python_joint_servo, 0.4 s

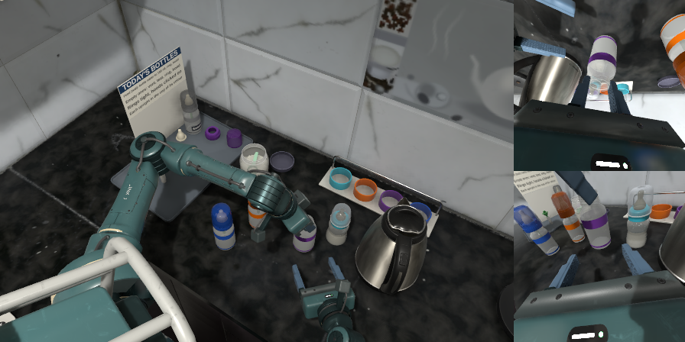R joints 81 19 -105 94 127 2 133, 479 154 83, 25 93 -26, 97 -25 0, 79. L joints 95 58 -84 118 70 -83 62, 498 236 160, 50 1 -86, -3 100 0, 33. Torso joints 356. Base. Camera 167 -205 998, 27 58 -77, 89 -45 -2
right.servo_j([1.412, 0.340, -1.826, 1.637, 2.218, 0.039, 2.324])
right.gripper.move(0.079)
left.servo_j([1.654, 1.018, -1.468, 2.061, 1.227, -1.447, 1.084])
left.gripper.move(0.033)
torso.move(0.356)
base.move(0.000, 0.000, 0.000)

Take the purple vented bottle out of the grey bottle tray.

left.servo_j([1.556, 0.980, -1.510, 2.086, 1.117, -1.372, 1.123])
left.gripper.move(0.027)
